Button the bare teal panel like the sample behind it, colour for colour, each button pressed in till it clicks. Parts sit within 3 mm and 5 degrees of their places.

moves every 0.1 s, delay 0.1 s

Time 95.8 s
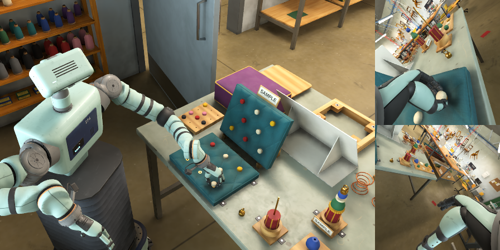C543 R431737383500600500592500461081t513490603i518589604m503590605e336690382 L524804486500600500403500523019t513476604i518446605m504445605e470772559

L500498501t500501500i500499500m500498500
L500496501t500502500i500498500m500498500
L500493502t500502500i500497500m500497500
L500491502t500497500i500503500m500503500
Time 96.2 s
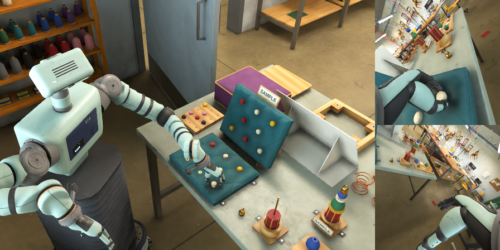C543 R431737383500600500592500461081t513490603i518589604m503590605e336690382 L524804486500600500403500523022t513478604i518444605m504443605e470772559

L500491502t500495500i500505500m500505500
L500492501i500506500
Lt500496500i500506500m500505500
L499498501t500496500i500505500m500505500
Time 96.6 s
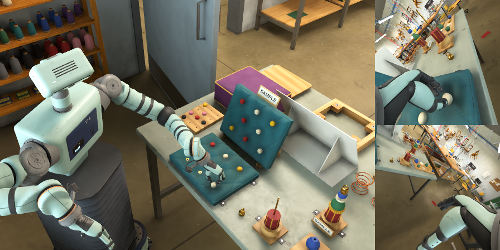C543 R431737383500600500592500461081t513490603i518589604m503590605e336690382 L525800487500600500403500523014t513474604i518448606m504447605e471771559

L499501501m500505500
L499502501m500501500
L499504501t500497499i499504499m500501499
L499505501t500499500i499500500m500501500
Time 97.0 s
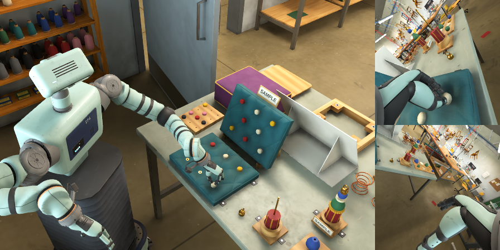C543 R431737383500600500592500461081t513490603i518589604m503590605e336690382 L524802487500600500403500523007t513471604i518452606m504451605e471772559

L500507502t500499500i500501500m500501500
L500509502t500495499i500503499m500502500
L499514503t500492497i500504498m500503499
L499518503t500494498i500503499m500502499
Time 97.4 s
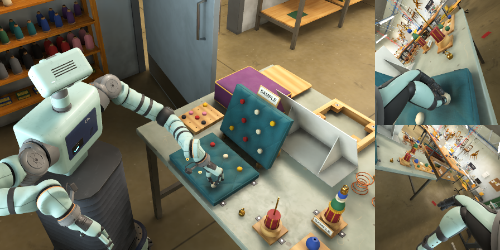C543 R431737383500600500592500461081t513490603i518589604m503590605e336690382 L525803487501600500403501523004t513470604i517455605m504452605e470772559

hold
L499517504m500501500
hold
hold
